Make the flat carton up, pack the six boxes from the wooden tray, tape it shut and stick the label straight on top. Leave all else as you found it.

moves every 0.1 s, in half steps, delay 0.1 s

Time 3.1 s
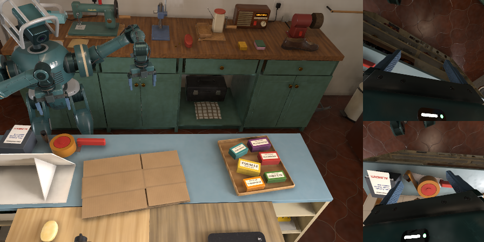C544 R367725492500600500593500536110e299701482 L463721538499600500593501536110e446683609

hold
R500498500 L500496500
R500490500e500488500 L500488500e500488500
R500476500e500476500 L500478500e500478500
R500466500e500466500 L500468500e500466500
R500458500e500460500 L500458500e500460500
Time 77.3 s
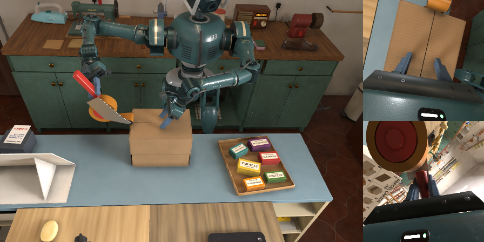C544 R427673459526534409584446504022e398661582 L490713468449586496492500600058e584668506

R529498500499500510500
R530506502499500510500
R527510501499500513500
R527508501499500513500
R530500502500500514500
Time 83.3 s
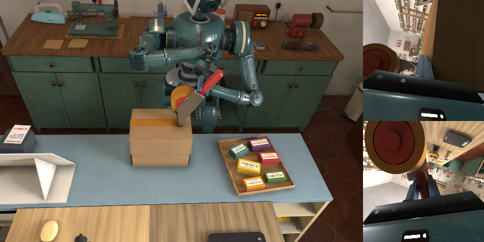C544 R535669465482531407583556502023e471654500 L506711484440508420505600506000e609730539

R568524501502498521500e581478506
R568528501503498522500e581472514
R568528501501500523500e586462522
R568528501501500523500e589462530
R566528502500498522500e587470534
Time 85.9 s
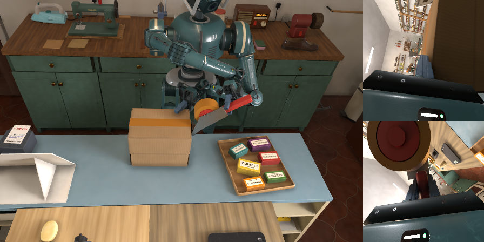C544 R560691466471520406553585502023e506651508 L505711484440508420505600506000e609730538

R469480497501502487500e466480492
R459470496500502478500e449474488
R452462496501502473500e441456494
R452464496500500471500e443442504
R456464498501502473500e445440510
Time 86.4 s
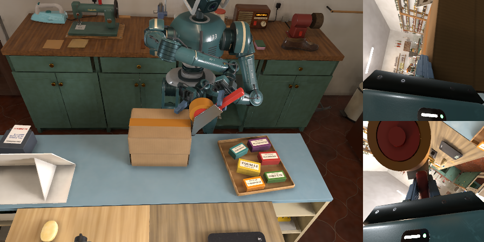C544 R551684465478527406572569503023e493643506 L505711484440508420505600506000e609730539

R461468499501502476500e453450512
R477478498500502486500e474464512
R496490498499502496500e499478510
R522502500499500506500e527494508
R537506502499500510500e543504507
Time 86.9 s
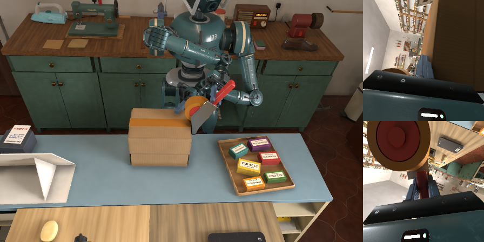C544 R547680465481531407581559503022e488635508 L505711484440508420505600506000e609730539

R539500501e542504508 L503508501
R529484500501500504500 L501502502
R510456501500500500500 L502492506
R494434502499500496500 L501482509
R481422501500498493500 L499476510
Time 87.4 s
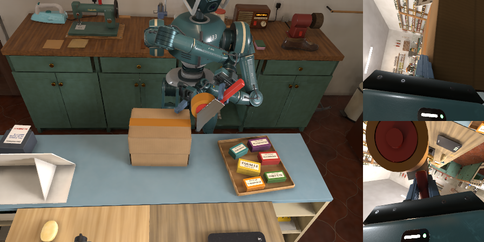C544 R553675465480531407579561503022e494635510 L506710485440509420505600507000e609730538

R468422499499498491500e450462512 L498478508
R441434498499500488500e425466509 L499486506
R412448498499500484500e397476508 L499494503
R384462495499500481500e366488512 L498498501
R367470495500502478500e350500520 L498496501
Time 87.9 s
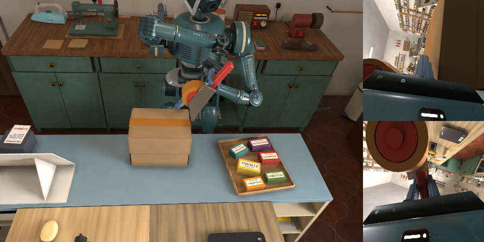C544 R538659465485533407586550504022e476627512 L506706486440509420505600507000e608729537

R362472495502502477500e345514533 L499488503
R361474496501500480500e343528546 L499478506
R358480496501500480500e346548557 L500468507
R355488495500502478500 L498462508
R352496495502502477500 L498462508e490486478
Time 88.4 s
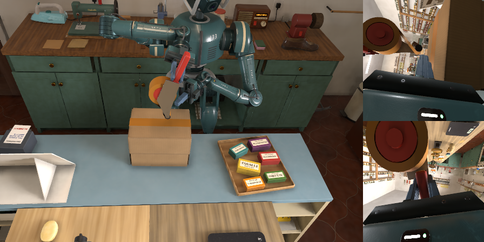C544 R498653463493537407596529505022e427636525 L505700488440509420505600507000e606727534

R350498494502502477500 L500464507e490484478
R348498495500502478500 L502472506
R349498497500502478500 L501480504
R354500496500502478500
R364498497501502480500
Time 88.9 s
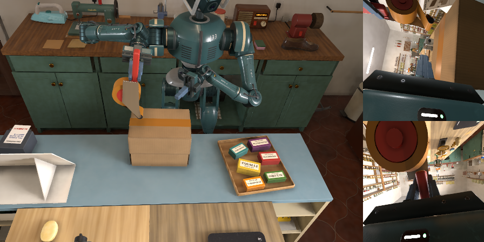C544 R459653460501539408600508504022e401658553 L505694489440509420506600507000e604725530

R395498498500502486500
R432498499499500491500
R468498499499500496500
R490498499
R500498500
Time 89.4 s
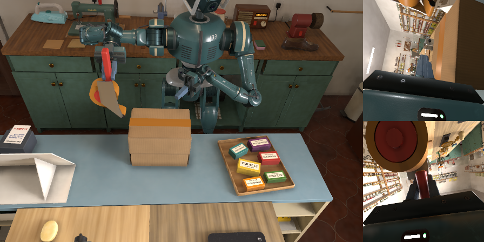C544 R442653460504539408600500504022e398665563 L505694489440509420506600507000e604725530

hold
R501498502500500500500
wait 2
R500498500 B500497500
B501492500
B502486500
B502480500
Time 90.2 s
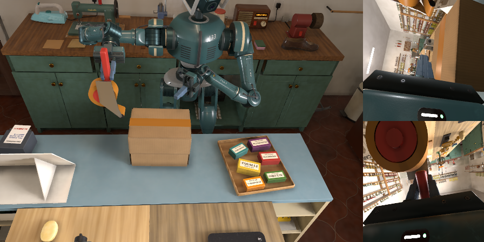C544 R441653459504539408600499504022e397665563 L504694489440509420505600507000e603725530

B502475500
B503470501
B503467501
B503465501
B504463500
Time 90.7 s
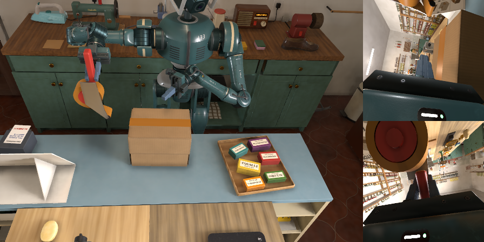C544 R424653456504540408600499504022e380665560 L487694486440509420506600507000e586725528

B504463500
B504463500
B503465501
B503468501
B503471500
